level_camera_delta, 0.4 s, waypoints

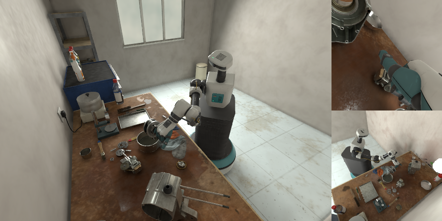R -36 628 610, -18 98 2, -77 -13 -63, 0, tips 66 95 80, 23 48 60, 5 46 58, -13 46 60, -25 47 80. Camera 786, -2 56 83, 100 4 0

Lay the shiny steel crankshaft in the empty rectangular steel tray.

R498493503508501507500t499501500i500501498m500501498r500501499l496500493
